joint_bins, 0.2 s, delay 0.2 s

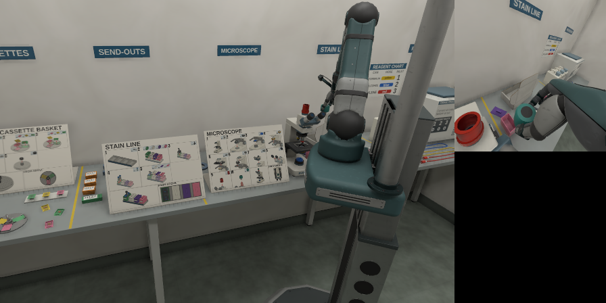R joints 87 20 117 -1 38, 123 -564 370, 38 -19 -91, -44 -90 0, 25, tips 15 18 125, 14 70 126, 7 45 63. Torso joints 756. Base. Camera 134 967 796, 29 -86 -43, -94 -33 3

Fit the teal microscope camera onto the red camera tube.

116 123 122 140 128 25 128 128 128 128 128 128 128 128 128 128 128 128 128
